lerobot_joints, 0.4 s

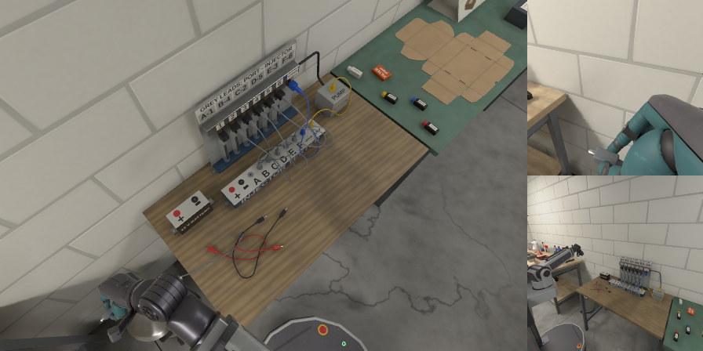R joints -24 104 4 26 -61 15, 547 347 1156, -17 55 -82, 95 30 0, 0, tips 16 36 122, 16 59 122, 7 32 70, -8 28 64, -17 31 56. Torso joints 696. Base. Camera 339 40 1949, 38 -20 -90, -50 -87 -2
{"j1.pos": -23.8, "j2.pos": 103.8, "j3.pos": 3.7, "j4.pos": 26.5, "j5.pos": -61.5, "j6.pos": 14.9, "grip.pos": 0, "thumb_x.pos": 16.3, "thumb_y.pos": 36.1, "thumb_z.pos": 121.8, "index_x.pos": 16.1, "index_y.pos": 59.4, "index_z.pos": 121.7, "middle_x.pos": 6.8, "middle_y.pos": 32.3, "middle_z.pos": 70.1, "ring_x.pos": -7.7, "ring_y.pos": 28.3, "ring_z.pos": 64.4, "little_x.pos": -16.9, "little_y.pos": 30.5, "little_z.pos": 56.5, "t1.pos": 695.8, "forward.pos": 0.0, "left.pos": 0.0, "turn_left.pos": 0.0}

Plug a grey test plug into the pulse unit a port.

{"j1.pos": -23.8, "j2.pos": 103.8, "j3.pos": 3.7, "j4.pos": 26.5, "j5.pos": -61.5, "j6.pos": 14.8, "grip.pos": 0, "thumb_x.pos": 16.5, "thumb_y.pos": 55.2, "thumb_z.pos": 113.8, "index_x.pos": 19.0, "index_y.pos": 40.5, "index_z.pos": 115.5, "middle_x.pos": 6.8, "middle_y.pos": 32.0, "middle_z.pos": 70.3, "ring_x.pos": -7.9, "ring_y.pos": 28.5, "ring_z.pos": 63.0, "little_x.pos": -16.4, "little_y.pos": 30.5, "little_z.pos": 57.1, "t1.pos": 695.8, "forward.pos": -53.3, "left.pos": -7.8, "turn_left.pos": 0.0}
